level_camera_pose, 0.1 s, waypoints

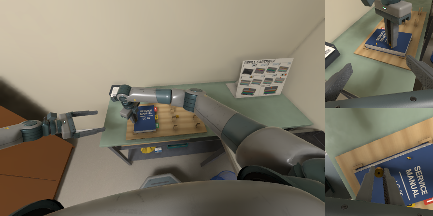R -184 667 396, 0 100 0, 41 0 91, 19. L -368 572 337, 69 53 50, 59 0 -81, 128. Base. Head -8 53. Camera 737, 0 80 60, 100 0 0
R454667349500600500541500591019 L408643334569553550559500419128 B500500500 E500500

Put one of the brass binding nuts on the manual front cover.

R454668349500600499541501591000 E501499
